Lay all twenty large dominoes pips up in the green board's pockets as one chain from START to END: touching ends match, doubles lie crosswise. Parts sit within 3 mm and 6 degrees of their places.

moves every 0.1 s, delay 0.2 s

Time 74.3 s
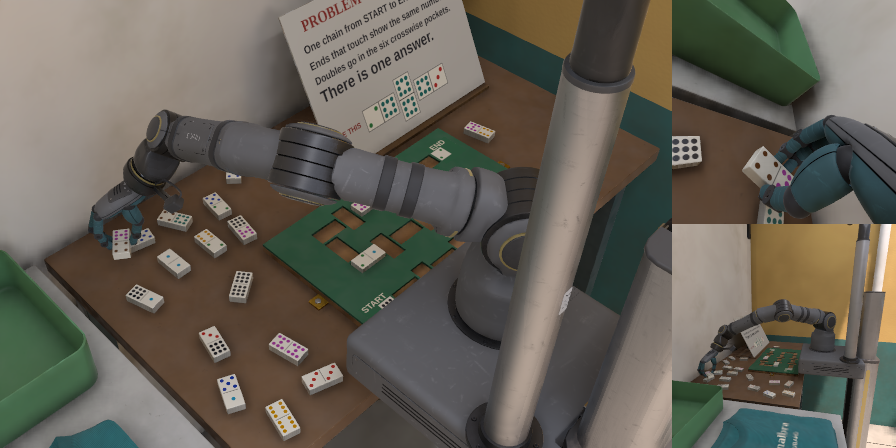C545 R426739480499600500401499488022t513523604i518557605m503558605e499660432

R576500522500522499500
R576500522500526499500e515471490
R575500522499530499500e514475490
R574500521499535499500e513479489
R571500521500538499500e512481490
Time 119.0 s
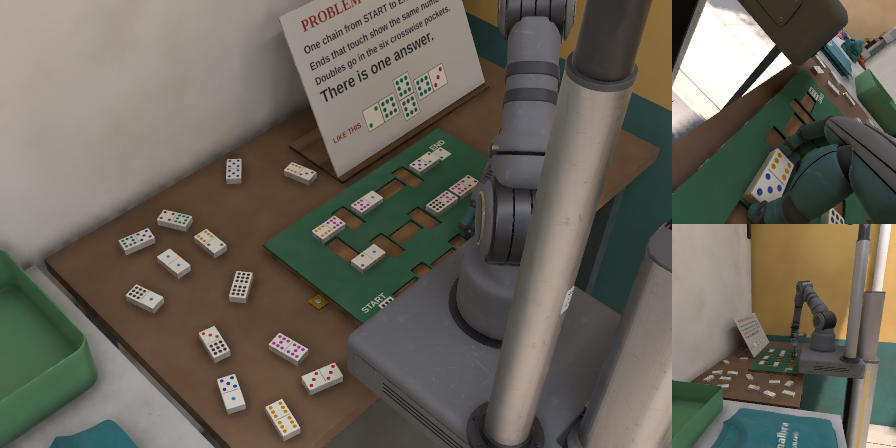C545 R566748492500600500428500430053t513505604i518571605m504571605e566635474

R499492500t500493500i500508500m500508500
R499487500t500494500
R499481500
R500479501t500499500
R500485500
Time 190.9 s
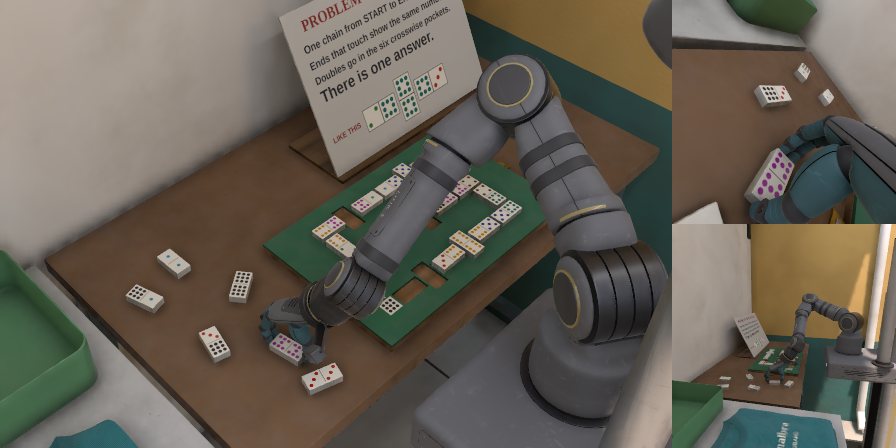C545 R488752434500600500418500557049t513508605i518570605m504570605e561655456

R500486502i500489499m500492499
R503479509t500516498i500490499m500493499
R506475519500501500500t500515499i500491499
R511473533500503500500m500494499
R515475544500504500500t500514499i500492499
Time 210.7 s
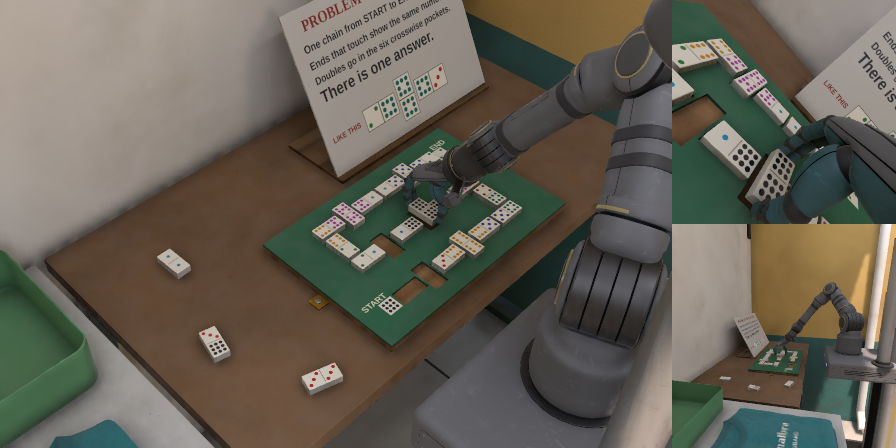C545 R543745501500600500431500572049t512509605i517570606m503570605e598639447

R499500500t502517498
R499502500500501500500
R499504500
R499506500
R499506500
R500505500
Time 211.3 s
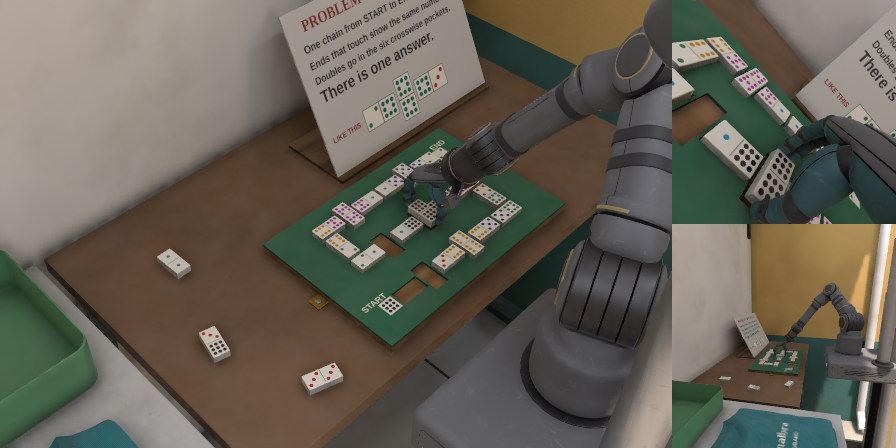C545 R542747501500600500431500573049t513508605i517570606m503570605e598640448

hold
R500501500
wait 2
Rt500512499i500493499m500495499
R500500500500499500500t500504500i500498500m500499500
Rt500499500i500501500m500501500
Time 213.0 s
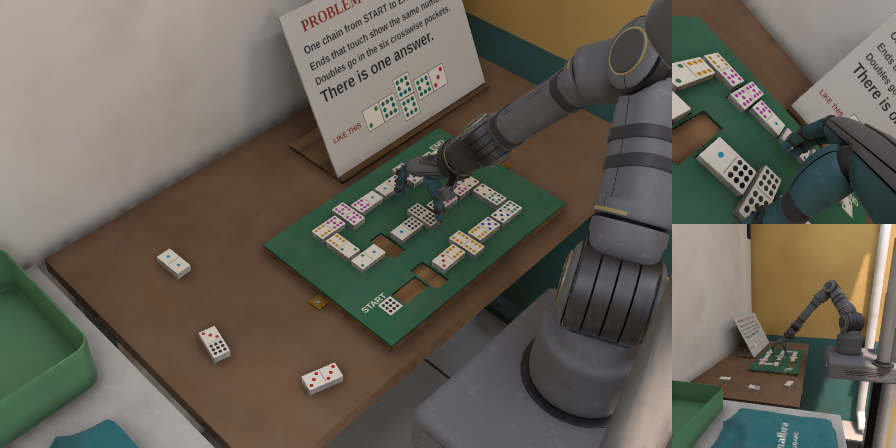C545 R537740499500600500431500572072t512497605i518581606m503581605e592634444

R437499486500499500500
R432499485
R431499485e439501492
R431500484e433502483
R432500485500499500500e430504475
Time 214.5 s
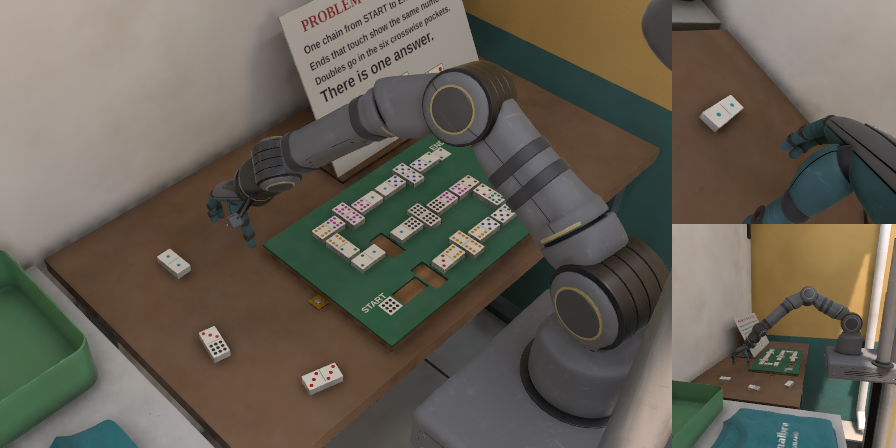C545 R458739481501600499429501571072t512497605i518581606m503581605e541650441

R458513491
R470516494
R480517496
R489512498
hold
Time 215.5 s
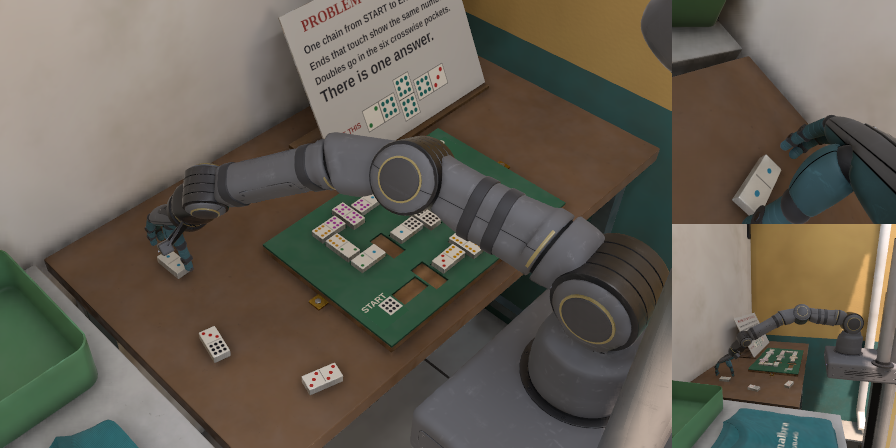C545 R439746477501600500429501570072t512497605i518581606m503581605e529670436

R500514500t500511500i500489500m500488500
R500516500i500489500m500488500
R500512501t500509500i500497500m500495500
R500507500t500502500i500497500m500497500
hold
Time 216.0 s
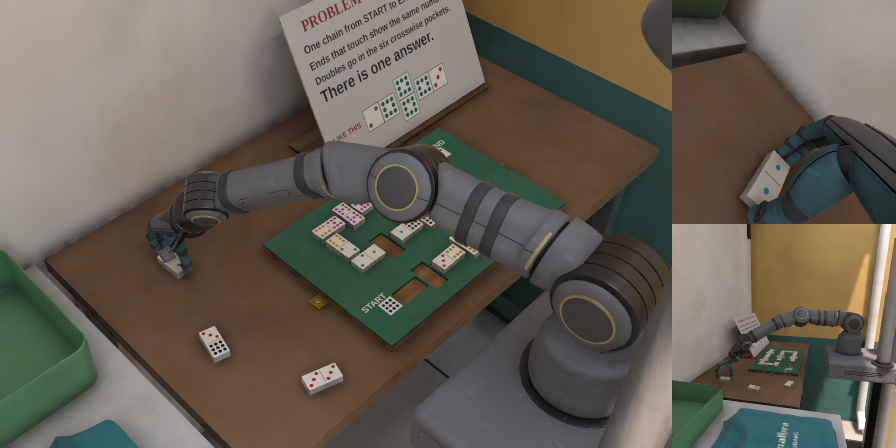C545 R439751477501600500428501570052t512506605i518571606m503571605e528674436

Rt501508499i500493499m501496499
Rt501516499i500490499m501494499
Rt501517498
Rt501519498i500489499m500492499
R501499501i500488499
R501497501
R501492500t500517498i499489499
R502486500
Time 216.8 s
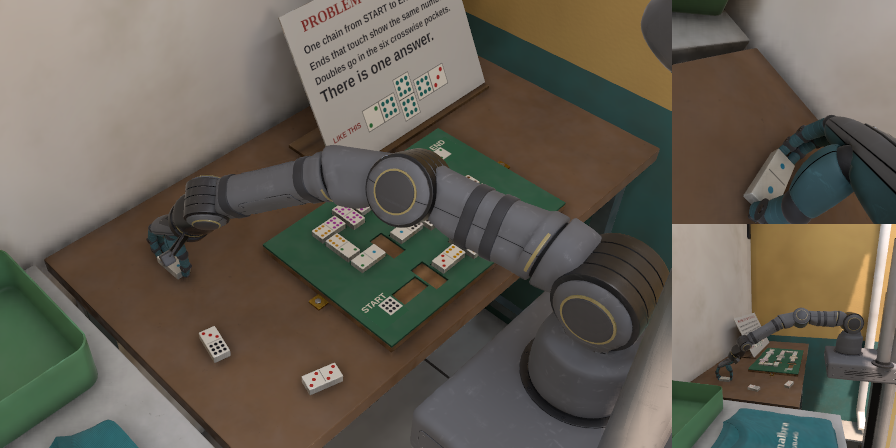C545 R439751477501600500428501570049t513508605i518569605m504569605e528674436

R509478501t500516498i499490499m500493499
R520474502t501515498i500491499
R535472504t501515499e525449512
R549475505t501514499m500494499e532444510
R562483506500501500500t500513499i500492499e536443505
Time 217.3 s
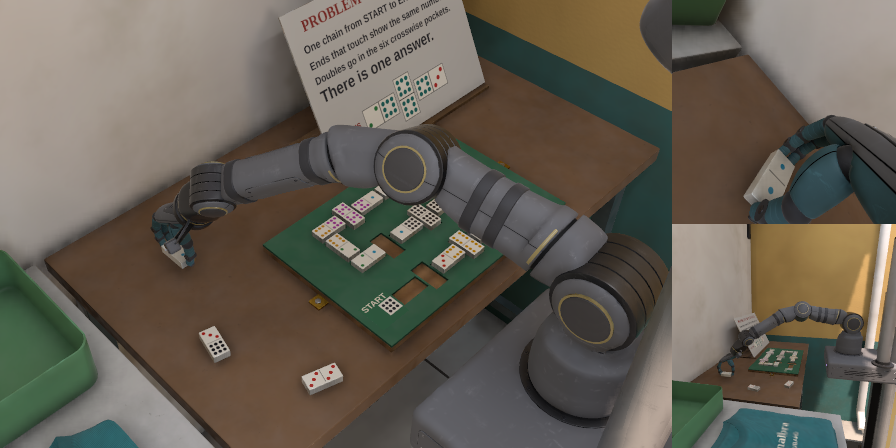C545 R445743478500600500428500570049t513507604i518569605m503569605e532662438

R571491506i500493499m500495499
R577497506t500512499
R577500506
R572501506499501499500i500494500e523468487
R565501505
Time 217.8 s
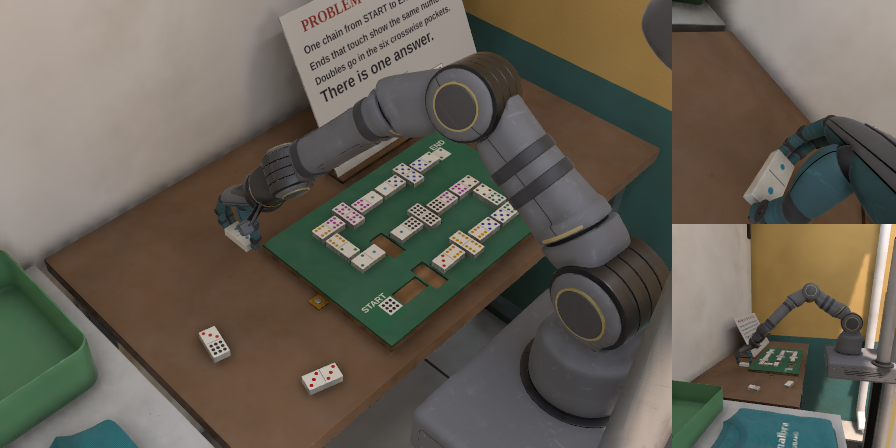C545 R474738481500600501429499570049t513507604i518569605m503569605e546639436

R564502505
R568501505499501500500
R571500505
R569500505
R561501505
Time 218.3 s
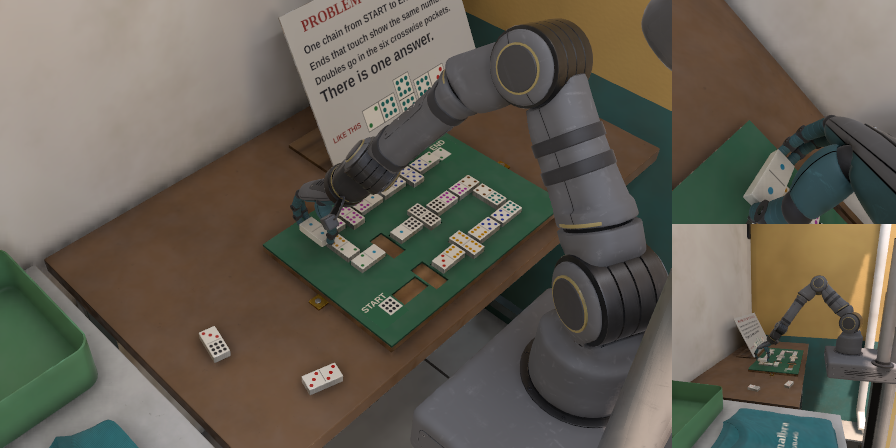C545 R503739483500600500430500571049t513507604i518569605m503569605e567631441

R550505505500501499500
R537508504
R525512502e529512509
R515514501499500500500
R507515501
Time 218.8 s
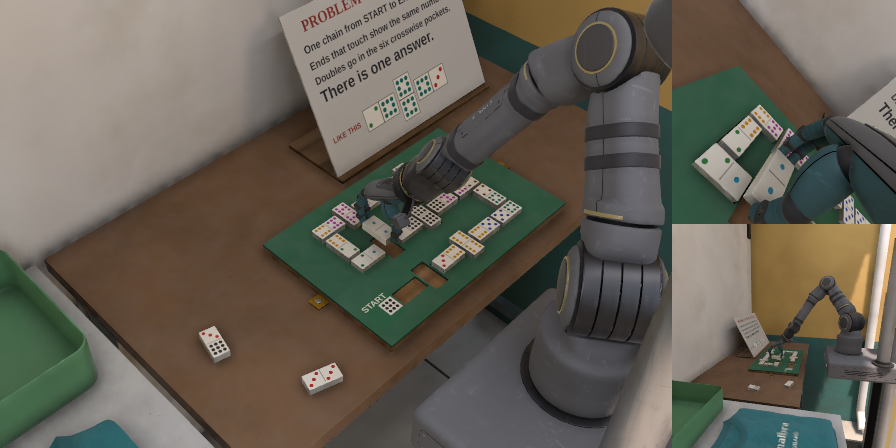C545 R524741485501600500430500572049t513507604i518569605m503569605e586632443

R502513501
hold
R500503500
hold
hold
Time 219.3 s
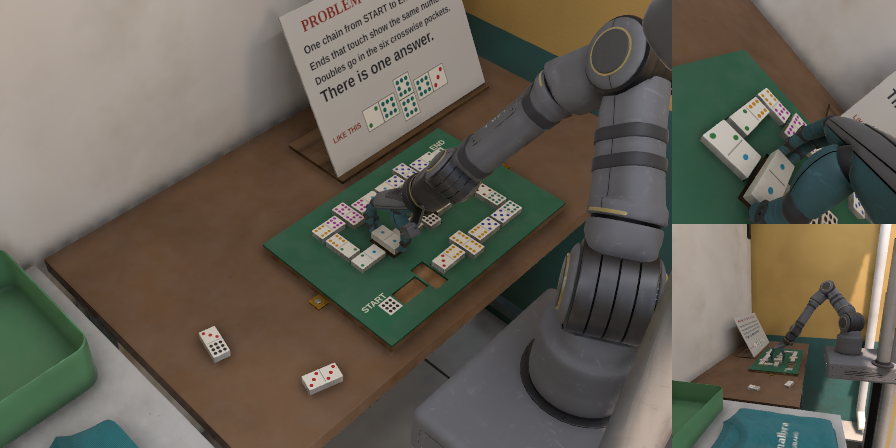C545 R526746485501600499430501572049t513507604i518569605m503569605e590637447

hold
R499502501500499500500
R499503502
R499505501
R499506501
R500506500
hold
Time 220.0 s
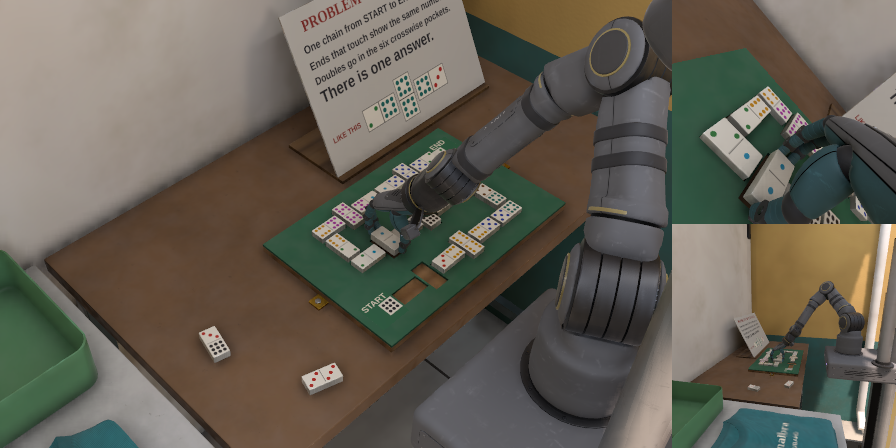C545 R526747485501600499430501571049t513507604i518569605m503569605e590638448

R500501500
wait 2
R500500500500499500500t500507500i500496500m500497500
R500500500500498500500t500501500i501500500m500499500
Rt500499500i500501500m500501500
R500499501t500498500i500502500m500502500
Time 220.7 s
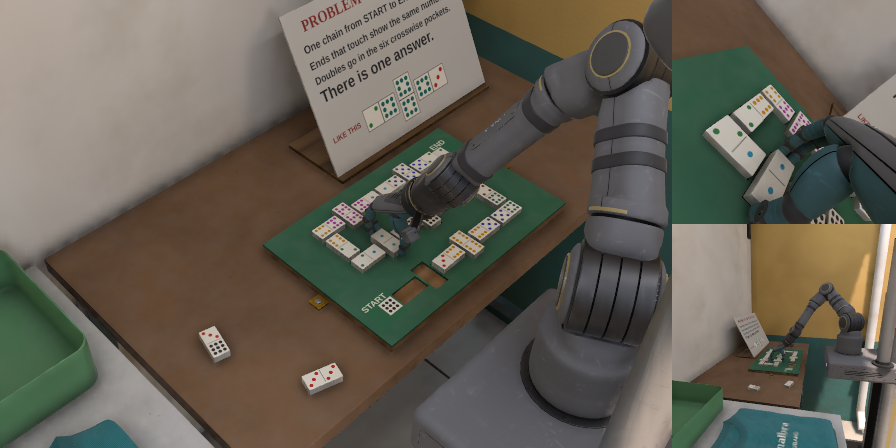C545 R526748485500600500429500570050t513506604i518569605m503569605e591639449

R500498501t500498500i500503500m500503500
R500496501t500498500i500503500m500503500
R500492500t500493500i500509500m500509500
R499487499t500493500i500509500m500510500
R493480495500501500500
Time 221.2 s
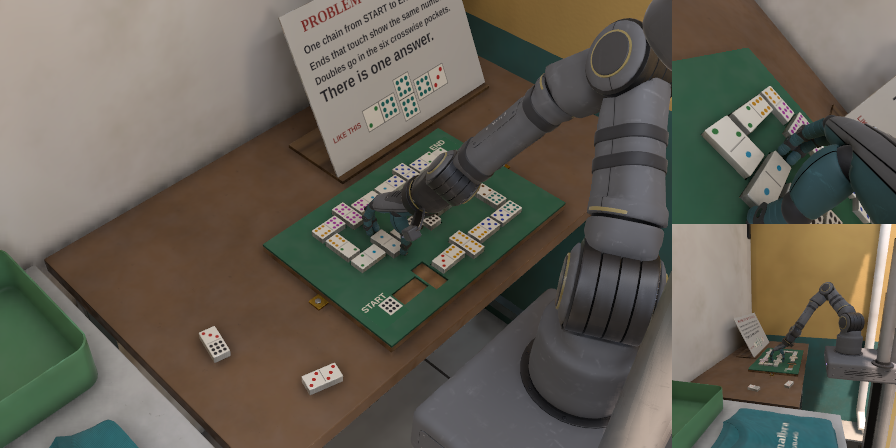C545 R526747485500600500428501570059t513502604i518574606m503574605e591638448

R485477489500502500500
R473481481500503500500
R463489473500504500500
R453496467500505500500
R447499461500506500500
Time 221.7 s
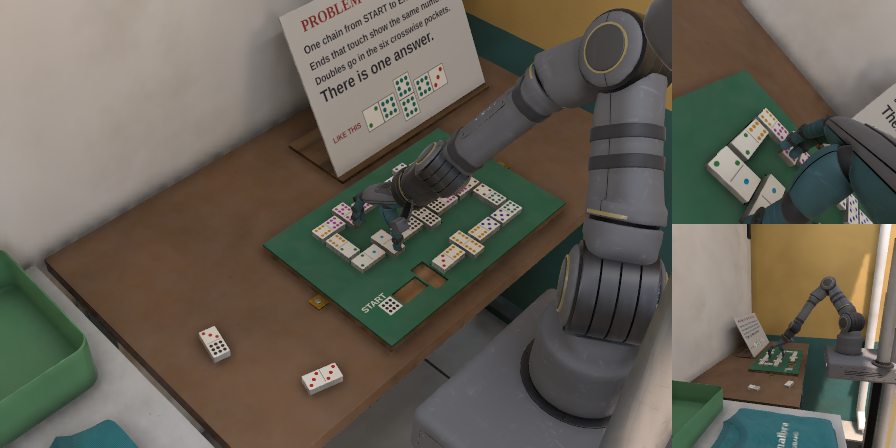C545 R518739479500600500431500572072t513497604i518581605m503581605e583631443

R443500458500506500500
R442499457500506500500
R442499458500506500500
R443500458500507500500
R443500457500507500500
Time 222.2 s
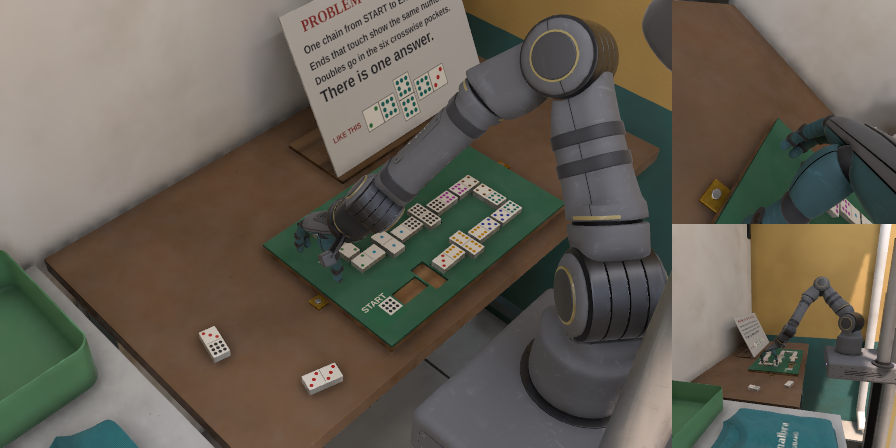C545 R494739462500600500438500578072t513497604i518581605m503582605e566634444

R443500458500506500500
R446501460500506500500
R452504464500505500500
R460509471500504501500
R469514478500503501500
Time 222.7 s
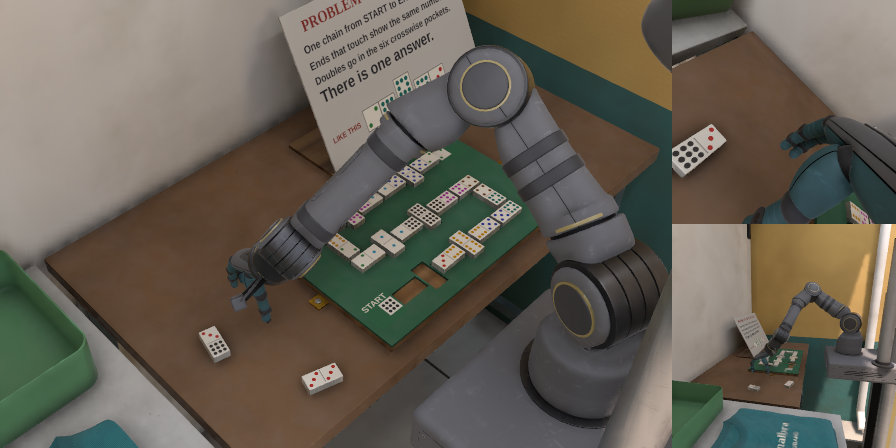C545 R470739443501600500446501584072t513497604i518581605m503582605e545644440

R479517485
R487515490500502500500
R494510495
hold
R500501501500500501500
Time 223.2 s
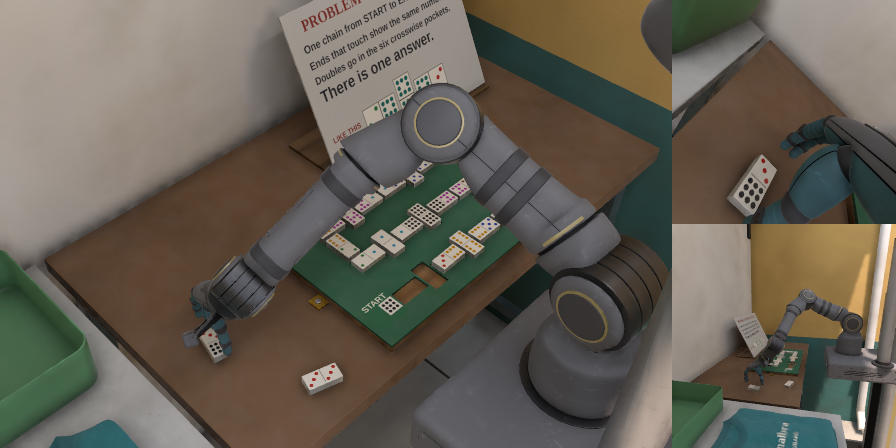C545 R460746436501600500449501586072t513497604i518581605m503582605e535652437

hold
hold
R500507501t500503500i500498500m500497500
R500514501t500509500i500492500m500491500
R501517500t500512500i500488500m500488500
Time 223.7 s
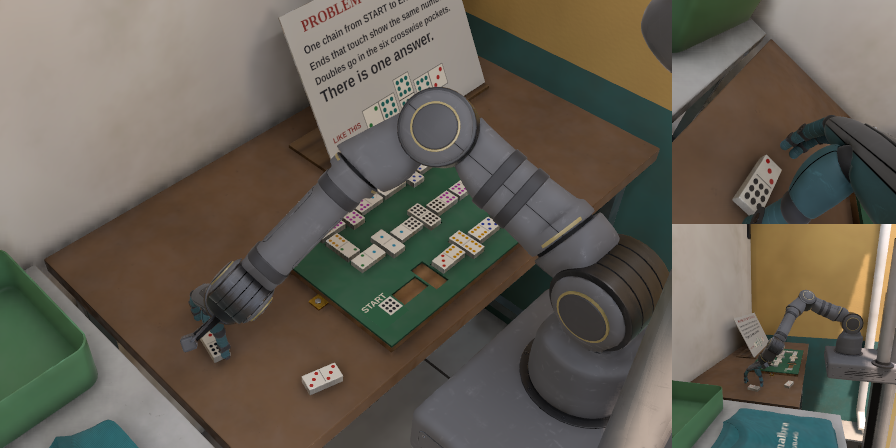C545 R460746436500600500449501586071t513497604i518581605m503581605e535652437

R501513500t500503500i500498500m500499500e497510503
Rt500509500i499495500m500498500
Rt500504500m500496500
Rt500505500i500497500m500497500
Rt501510500i500493500m500496500
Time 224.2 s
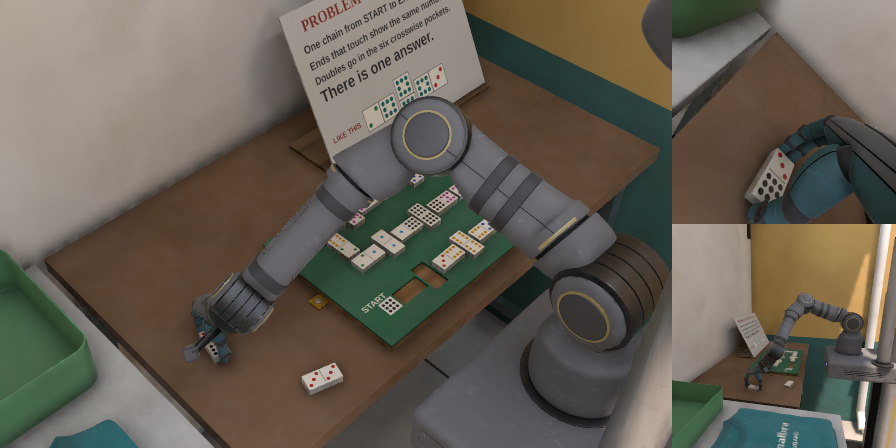C545 R460751436500600500449501586052t513508605i518572606m503573605e533656437

Rt501517498i500489499m500495499
Rt501517498
Rt501518498i500488499m500493499
R500497501i500487499
R501492501
R502486501i499488499
R509480503500504500500
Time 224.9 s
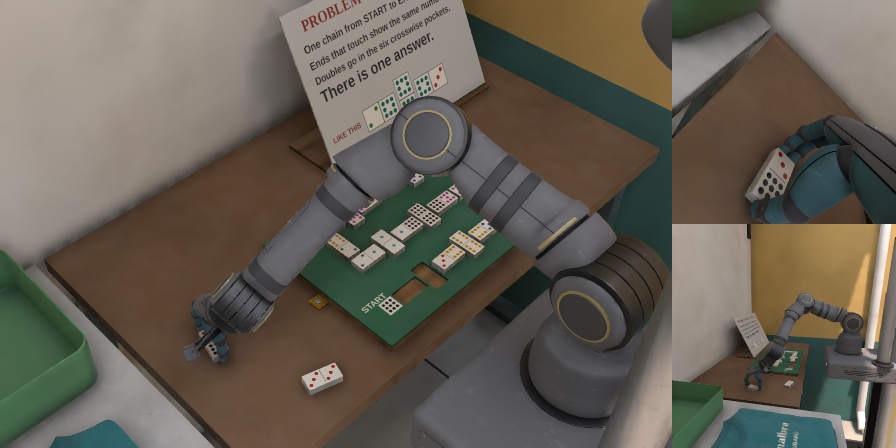C545 R460751436500600500449501586049t513509605i518570605m503571605e534656437

R517475505500508500500t500516498i500489499
R530473510500515500500i500490499m501494499
R541474514500521500500t500515498m501495499
R553483518500527500500e524476504
R560491520500531499500t501514498i500491499e524481505
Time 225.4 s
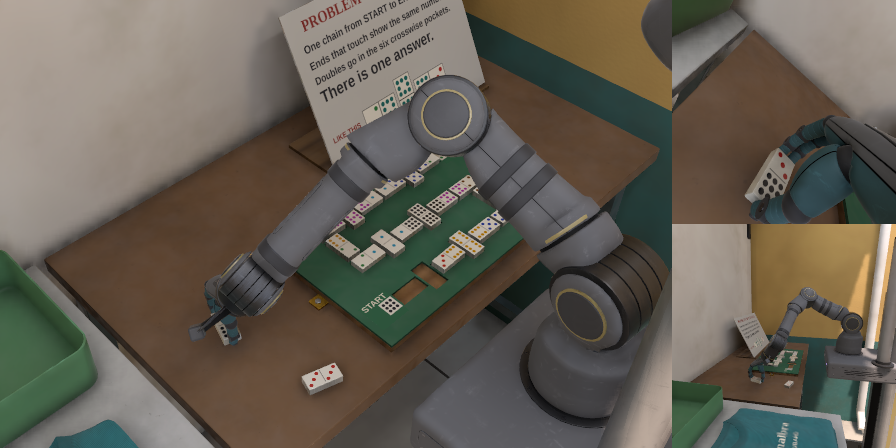C545 R469741439500600500462500593049t513509605i518570605m504571605e540646438

R564498521500533499500t501516498i500490499e523484506
R565499521500534499500e523485504
R566500521500535499500t501515498i499491499e524485504
R566500521500535499500t501514499e525487504
R566500522500535499500e526487504
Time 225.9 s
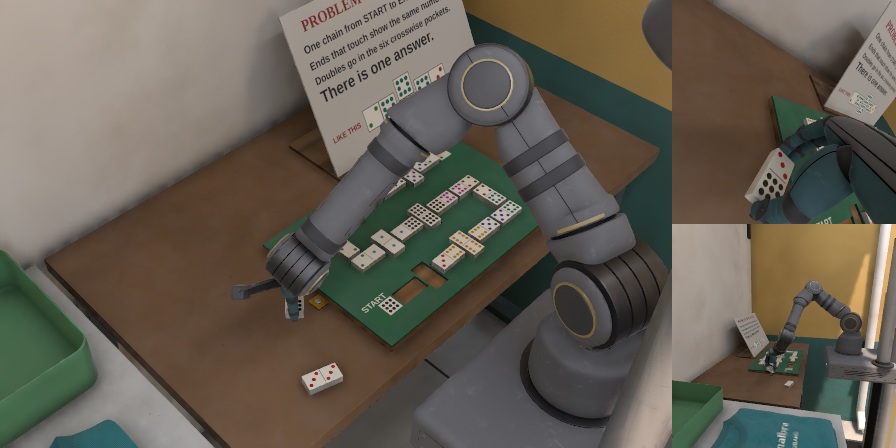C545 R495739448499600500510500600049t512509604i518570605m504571605e551638440

R565500521500534499500t501513499i500492500e526487503
R561500520500532500500m500496500e526488502
R556500518500529500500t501515499e524490501
R546503515500524499500t501516498i499490499m499495499e519495503
R537506512500519499500
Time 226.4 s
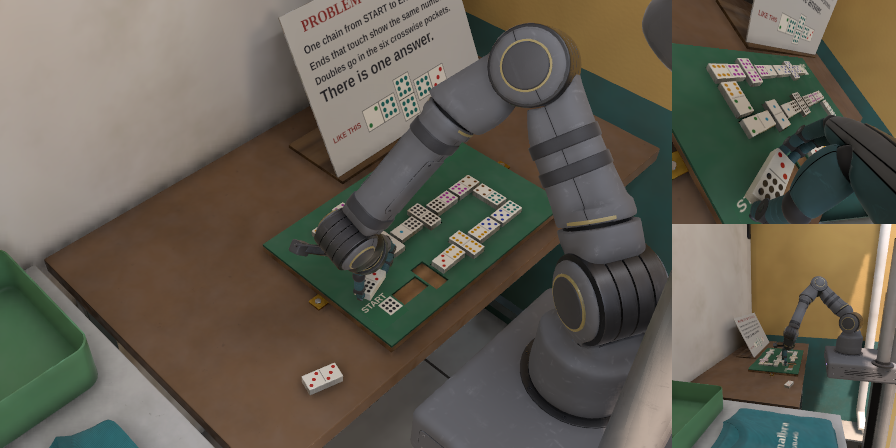C545 R523739457499600500556501583049t513509605i518570606m504571605e562633441

R525511508500513499500m500494499
R516513506500508500500
R508515503500504500500t501514498i500491499
R503513502
R500509500t501514499m500495500
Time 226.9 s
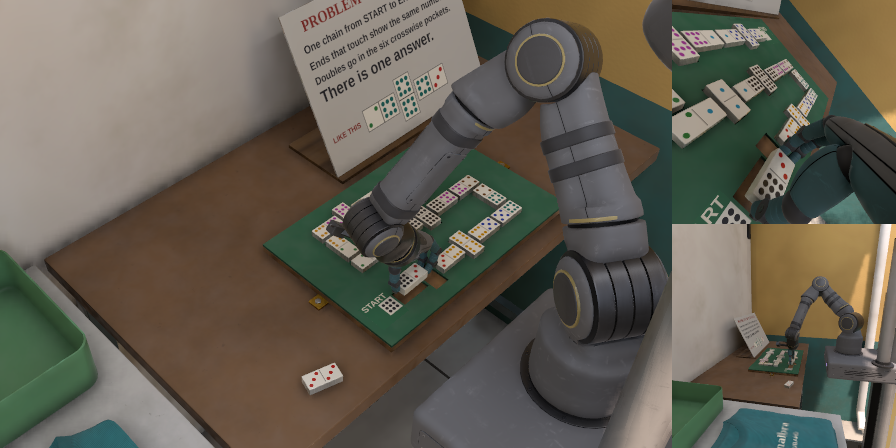C545 R534743460499600500571501570049t513509604i517570605m503571605e565634443

Rt501513499i500492500m500496500
R500501500
Rt501512499
Rt501513499
Rt501514499
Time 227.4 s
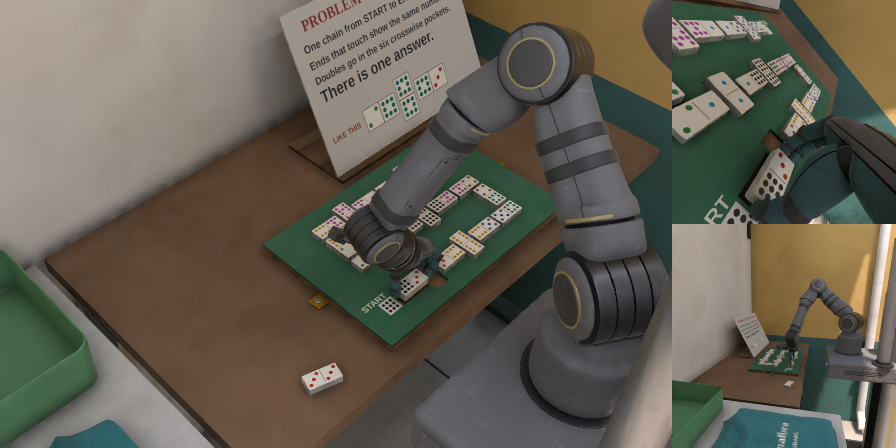C545 R534746460499600500571500570049t513508604i518570606m503571605e564636444

R500501501m500495499
R501502502500501500500i500491499
R501504501
R500506501
R500506500
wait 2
